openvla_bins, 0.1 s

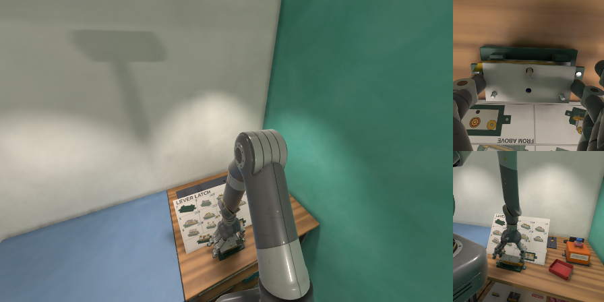R 16 479 804, 2 87 50, -92 21 -34, 114, tips 0 -69 176, 30 94 176, 0 68 178, -30 103 174. Base. Camera 906, 0 -83 -56

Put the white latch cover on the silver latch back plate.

128 129 128 128 128 128 167 128 119 127 128 128 128 128 142 128 128 126 130 128 128 128
